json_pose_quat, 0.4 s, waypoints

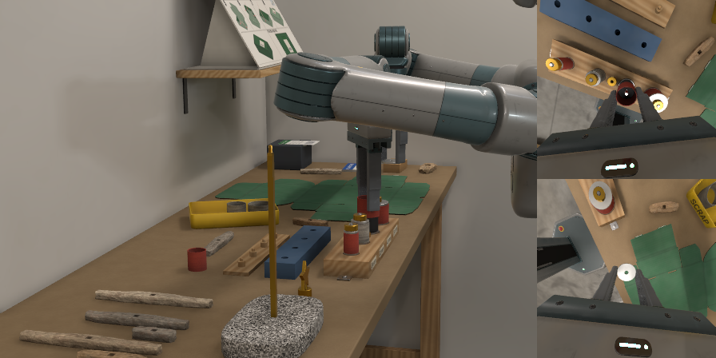R 407 -139 943, 0 0 -100, 88 -48 0, 42. L 405 120 894, 0 0 -100, 53 -85 0, 44. Base. Camera 47 1859 1290, 31 -93 -19, -95 -31 -2
{"right": {"position": [0.407, -0.139, 0.943], "rotation": [0.001, -0.859, -0.511, -0.002], "gripper": 0.042}, "left": {"position": [0.405, 0.120, 0.894], "rotation": [0.000, -0.962, -0.273, 0.001], "gripper": 0.044}, "base": [0.000, 0.000, 0.000]}

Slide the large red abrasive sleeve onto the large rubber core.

{"right": {"gripper": 0.032}, "left": {"position": [0.405, 0.121, 0.866], "gripper": 0.042}}
